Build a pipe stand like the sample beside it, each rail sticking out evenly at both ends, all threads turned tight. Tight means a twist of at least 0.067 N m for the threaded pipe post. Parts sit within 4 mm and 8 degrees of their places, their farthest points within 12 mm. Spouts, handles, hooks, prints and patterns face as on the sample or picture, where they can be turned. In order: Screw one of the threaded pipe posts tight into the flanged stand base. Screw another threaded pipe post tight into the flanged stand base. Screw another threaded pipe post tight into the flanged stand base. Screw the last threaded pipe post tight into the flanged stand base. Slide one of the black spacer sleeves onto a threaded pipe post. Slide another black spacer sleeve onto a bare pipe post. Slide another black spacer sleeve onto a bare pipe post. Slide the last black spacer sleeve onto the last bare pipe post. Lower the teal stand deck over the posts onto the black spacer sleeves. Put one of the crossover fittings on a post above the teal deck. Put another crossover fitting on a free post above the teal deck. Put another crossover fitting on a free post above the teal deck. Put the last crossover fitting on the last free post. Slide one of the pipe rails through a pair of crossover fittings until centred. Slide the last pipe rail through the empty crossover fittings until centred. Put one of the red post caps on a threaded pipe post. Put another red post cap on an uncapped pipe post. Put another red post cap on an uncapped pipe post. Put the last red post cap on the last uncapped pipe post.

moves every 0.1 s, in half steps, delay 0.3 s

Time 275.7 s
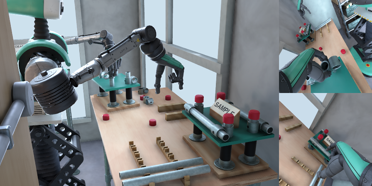C518 R528571476500600500590500543055t515499624i515594626m506544575r490540567l479539559e449550409 L462590607496600500454499589029t516476624i524433625m507432625r490457556l478459551e376552655

L500526500
L498514500
L500504500
L500502500t505468489i497516495m498516494
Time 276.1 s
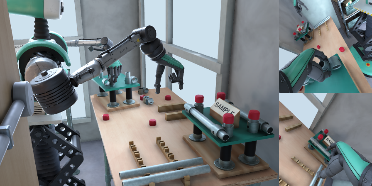C518 R528571476500600500590500543055t515499624i515594626m506544575r490540567l479539559e449550409 L462598607496600499454499589029t516476624i524433625m507432625r490457556l478459551e375552654

Lt501488498i499506499m499506499
Lt500501500i500499500m500499500
Lt499501500i500499500
Lt500501500i500498500m501498500
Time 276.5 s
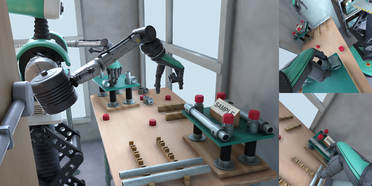C518 R528571476500600500590500543055t515499624i515594626m506544575r490540567l479539559e449550409 L462600607497600499454499589029t516477624i524433625m507432625r490457556l478459551e375552654

Lt500501500i500498500m501498500
Lt500505500i500495500m500494500r500501501l500501501
Lt499509499i500490500m499489500r500503503l500501504
Li499490500m499490500r500502506l500501503
Lt499505500l501501506
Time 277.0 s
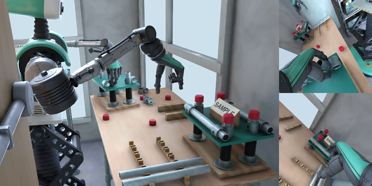C518 R528571476500600500590500543055t515499624i515594626m506544575r490540567l479539559e449550409 L462600607496600499454499589035t516480625i524430626m508429626r490457556l478459551e375552654

Lr500500503l501501504
Lr500500502l501501504
Lt500499500i500499500r500500502
Lr500500502
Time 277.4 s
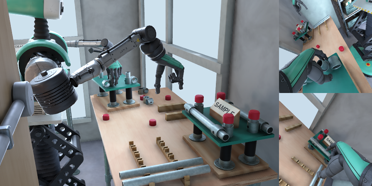C518 R528571476500600500590500543055t515499624i515594626m506544575r490540567l479539559e449550409 L462600607496600499454499589054t515488624i524420626m507419626r490460561l478460556e375552654

Lr500500502l500500501
Lr500500502
Lr500500502
L500496500
L500480500
L500460498
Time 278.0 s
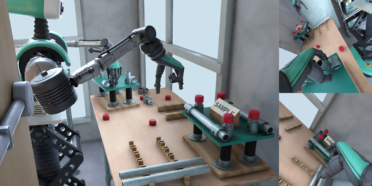C518 R528571476500600500590500543055t515499624i515594626m506544575r490540567l479539559e449550409 L462600607496600499454499589054t515488624i524419626m507418626r490460565l479461559e375552654

L498440498
L498430500
L500434500
L500450500
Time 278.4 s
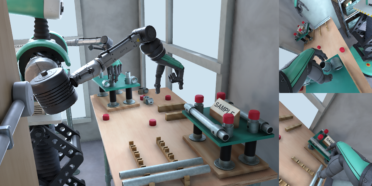C518 R528571476500600500590500543055t515499624i515594626m506544575r490540567l479539559e449550409 L462594607496600500454499589054t515488624i524419626m507418626r490460566l479461560e376552654

L500472500
hold
hold
hold
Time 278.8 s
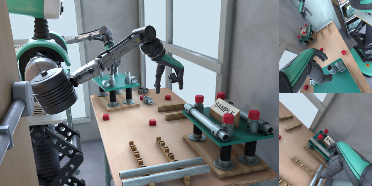C518 R528571476500600500590500543055t515499624i515594626m506544575r490540567l479539559e449550409 L461582607497600500454499589054t515488624i524419626m507418626r490460566l479461560e377552655

hold
B500501500
B501508500
B502520500
L499500506498500498500 B502534501
B503544501
B503547501
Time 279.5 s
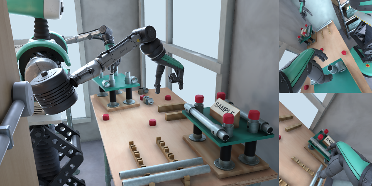C518 R528571477500600501590500543055t515499624i515594626m506544575r490540567l479539559e448550413 L461581608496600500454498589054t515488624i524419626m507418626r490460566l479461560e377553658

B503544501
B502535501
B502522500
hold
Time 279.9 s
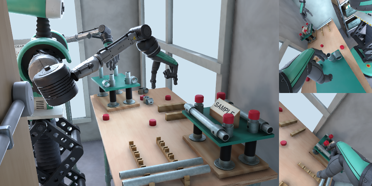C518 R525571494500600500590500543055t515499624i515594626m506544575r490540567l479539559e445550427 L457581625497600499454500589054t515488624i524419626m507418626r490460566l479461560e373552672

hold
hold
hold
hold
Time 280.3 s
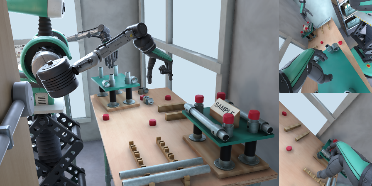C518 R522571505500600500590500543055t515499624i515594626m506544575r490540567l479539559e443550437 L455582636497600499454500589054t515488624i524419626m507418626r490460566l479461560e371552682

hold
hold
hold
hold
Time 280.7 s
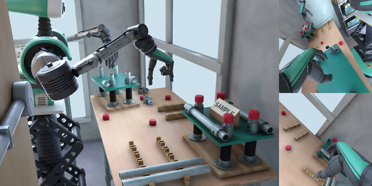C518 R523571504500600500590500543055t515499624i515594626m506544575r490540567l479539559e443550437 L455581634497600499454500589054t515488624i524419626m507418626r490460566l479461560e371552682

hold
L520508517500498500500t500501500i500499500
L543516537
L565526552500496498500
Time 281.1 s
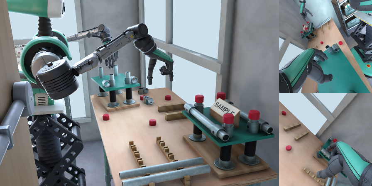C518 R523571503500600500590500543055t515499624i515594626m506544575r490540567l479539559e443550437 L455581634497600499454499589054t515488624i524419626m507418626r490460566l479461560e371552682

L578530562500494498500
L582536564500494498500
L580542564502496498500
L574554561502496498500
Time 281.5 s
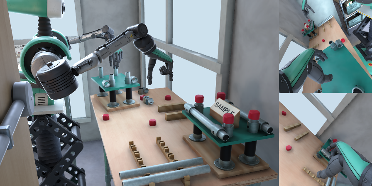C518 R523571504500600500590500543055t515499624i515594626m506544575r490540567l479539559e443550437 L463584641498600499452500588055t515488624i524418626m507418626r490460566l479461560e377558682

L569564556503496496500
L565574552503496496500
L562578549502496498500
L558582547502496498500e550520479
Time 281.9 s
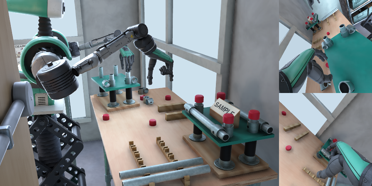C518 R523571504500600500590500543055t515499624i515594626m506544575r490540567l479539559e443550437 L480593654498600499449500586055t515488624i524418626m507418626r490460566l479461560e391567680

L556582545503496496500
L547572539503496496500
L536556530
L520530517502498498500
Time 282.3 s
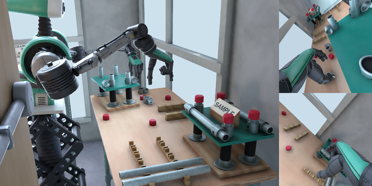C518 R523571504500600500590500543055t515499624i515594626m506544575r490540567l479539559e443550437 L495612666499600499447500584055t515488624i524418626m507418626r490460566l479461560e405574674

L507510507
hold
hold
L500524500
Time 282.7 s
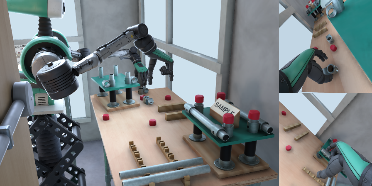C518 R523571504500600500590500543055t515499624i515594626m506544575r490540567l479539559e443550437 L502622671500600500445500584055t515488624i524418626m507418626r490460566l479461560e411576671

L502550502
L502558500
L500546500
L498528500
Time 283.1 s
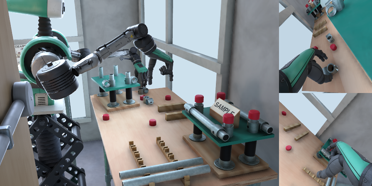C518 R523571504500600500590500543055t515499624i515594626m506544575r490540567l479539559e443550437 L502623672501600500445500583055t515488624i524418626m507418626r490460566l479461560e411576670

hold
hold
hold
Lt500495500i500505500m500505500
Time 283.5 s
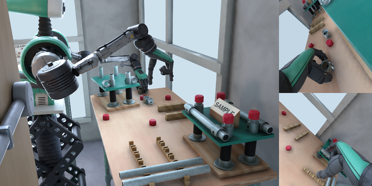C518 R523571504500600500590500543055t515499624i515594626m506544575r490540567l479539559e443550437 L502634672501600500445500583055t515488624i524418626m507418626r490460566l479461560e412580668

hold
Lt500495500i500505500m500506500
Lt500496500i500506500m500506500
Lt500496500i500506500m500506500
Lt500496500i500506500m500506500
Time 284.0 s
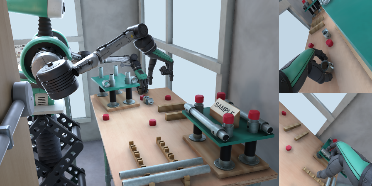C518 R523571504500600500590500543055t515499624i515594626m506544575r490540567l479539559e443550437 L502633672501600500445500583049t515485624i524421626m507422626r490460566l479461560e412580668

Lt500496500i500506500m500506500
Lt500496500i500506500m500506500
Lt500496500i500506500m500500499
Lt500493499i500504499m499504498
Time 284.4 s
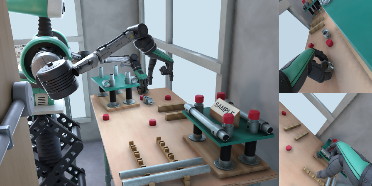C518 R523571504500600500590500543055t515499624i515594626m506544575r490540567l479539559e443550437 L502633672501600500445500583037t515481624i524428626m507429626r490460566l479461560e412580668

Lt502476494i499511497m499511496r500500498l500500498
Lt504462486i498518494m499519493r500500497l501500497
Lt505459483i497520493m499520492
Lt505458482i497522492m499521491r500500497l501499497
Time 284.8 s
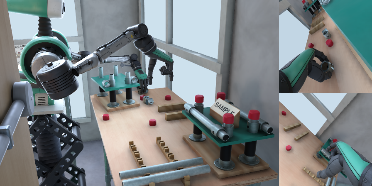C518 R523571504500600500590500543055t515499624i515594626m506544575r490540567l479539559e443550437 L502633672501600500445500583032t515479625i524432626m506432625r490460566l479461560e412580668

Lt504462485i497521493m499519492r500500497
Lt503470490i497517495m500515495l500500498
Lr500500497l500500498
L500484500l500500498
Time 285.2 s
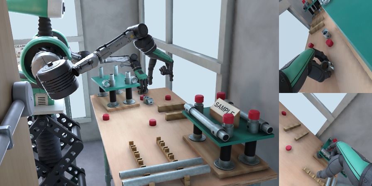C518 R523571504500600500590500543055t515499624i515594626m506544575r490540567l479539559e443550437 L502633672501600500445500583029t515477624i524433626m506433625r490460563l479461556e412580668

L498460500t502470490r500499497l500499498
L486432496t502468489i498518494m500516493l500499498
L467410493500504500500t503464487i498521493m499518492
L453398491500506500500t503461484i497522492m499520491r499499499e451466533
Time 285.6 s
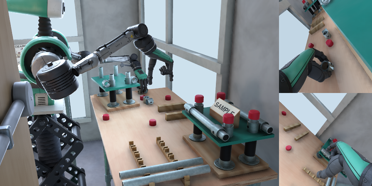C518 R523571504500600500590500543055t515499624i515594626m506544575r490540567l479539559e443550437 L502633672501600500445500583029t516477624i523432626m506433626r490460559l479460554e412579669

L447396490500508500500t504459483i497523492m499521490r499499499l500499499e451464531
L445398490498508500500e452464527
L443402490498508500500r500499499
L441402489500508500500
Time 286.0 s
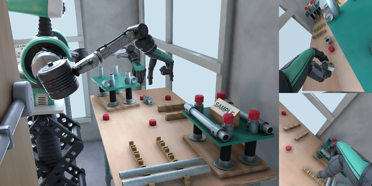C518 R523571504500600500590500543055t515499624i515594626m506544575r490540567l479539559e443550437 L496616671501600501447500585029t515477624i524432626m506433626r490459557l479459552e405575674

L439404487500508502500
L435408487498510502500
L431418488498510500500
L429442488500510500500
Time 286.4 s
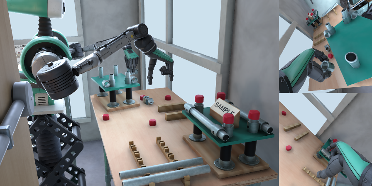C518 R523571504499600500590500543055t515499624i515594626m506544575r490540567l479539559e443550437 L482593668501600501452500588029t515477624i526433626m507433626r490458556l478458551e393566680

L431474488500510502500
L447496490500508502500
L474502496
L494500499
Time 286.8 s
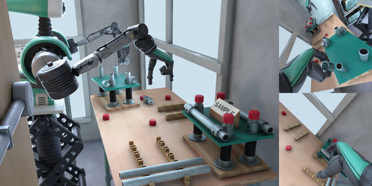C518 R523571504500600500590500543055t515499624i515594626m506544575r490540567l479539559e443550437 L469580666501600501458500591029t515477624i526433626m507433626r490458556l478458551e385561682

hold
hold
L500500500501500496500
L498502500501500492500
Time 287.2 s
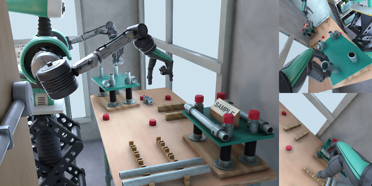C518 R523571504500600500590500543055t515499624i515594626m506544575r490540567l479539559e443550437 L463580664500600501461500592029t515477624i526433626m507433626r490458556l478458551e378557682

L496506499502498488500t506459482i495523491r500499499
L498508500502498486500
L498512500
L498512500
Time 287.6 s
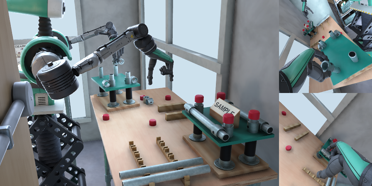C518 R523571504500600500590500543055t515499624i515594626m506544575r490540567l479539559e443550437 L463580664503600501461500592029t515477624i526433626m507433626r490458556l478458551e376556682

L500512500
L500510500
hold
L500498498500498498500
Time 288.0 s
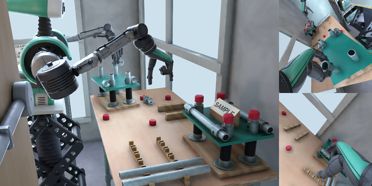C518 R523571504500600500590500543055t515499624i515594626m506544575r490540567l479539559e443550437 L463583665509600502460502592029t517477624i524433626m507434626r490457556l478458551e371553682

L500496498
hold
L498500500t503458482
L500510500
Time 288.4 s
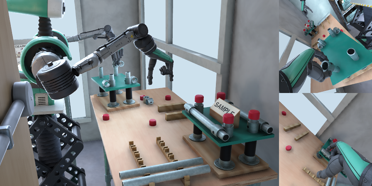C518 R523571504500600500590500543055t515499624i515594626m506544575r490540567l479539559e443550437 L463585665509600502460502592029t517477624i524433626m507434626r490457556l478458551e371553682

L500524498
L498538498
L498548500
L500546500
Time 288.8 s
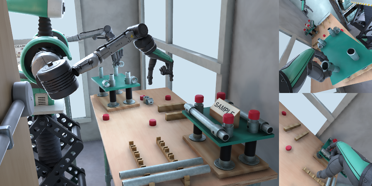C518 R523571504500600500590500543055t515499624i515594626m506544575r490540567l479539559e443550437 L463586665509600502459502591029t517477624i524433626m507434626r490457556l478458551e370552682

L500538498
L498526498500502500500
L498514498
L500506500500500500500
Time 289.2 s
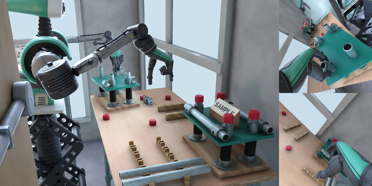C518 R523571504500600500590500543055t515499624i515594626m506544575r490540567l479539559e443550437 L463596665509600502459502591029t516477624i524433626m507434626r490457556l478458551e369552682

L500502500t501468489i497517494m499515493
Lt500489498i499506499m500505499
Lt500501500i500499500m500499500
L500502500t501501500i500499500m500499500
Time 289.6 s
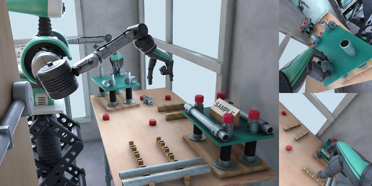C518 R523571504500600500590500543055t515499624i515594626m506544575r490540567l479539559e443550437 L463599665509600502460502592029t516477624i524433626m507434626r490457556l478458551e369553682

L500502500t501501500i500498500m500498500
Lt500501500i500498500m500498500
Lt500504499i500495499m500495499r500501501l500501501
Lt499508499i500490499m500490499r500501502l500500503
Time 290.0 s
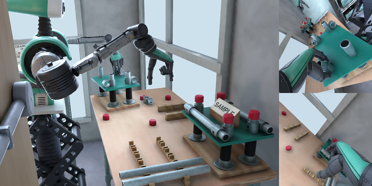C518 R523571504500600500590500543055t515499624i515594626m506544575r490540567l479539559e443550437 L463600665509600502460502592033t516480625i524431626m507432626r490457556l478458551e369553682

Lt499509500i500489500m499488500r500501505l500501503
Lt499505500i500493500m499492500r500501504l501502506
Lr500501507
Ll500500503
